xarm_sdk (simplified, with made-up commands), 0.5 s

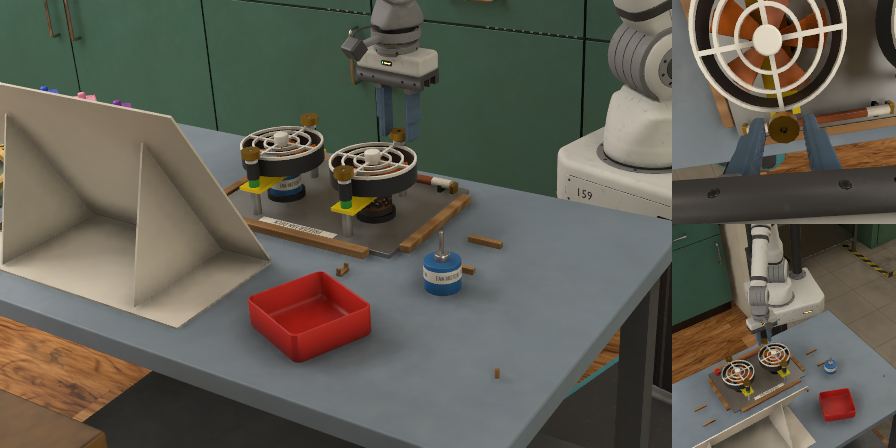R 447 -170 113, 1 -1 -100, 16 -99 1, 34. Base. Camera 1481 894 699, -58 -68 -44, -74 67 -7
arm.set_servo_cartesian([447.2, -170.2, 113.4, 179.6, -0.5, 9.1])
arm.set_gripper_position(263)
base.move(0.0, 0.0, 0.0)

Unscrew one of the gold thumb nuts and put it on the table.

arm.set_servo_cartesian([447.3, -170.2, 113.2, 179.6, -0.4, 9.2])
arm.set_gripper_position(0)
base.move(0.2, 0.0, 0.0)
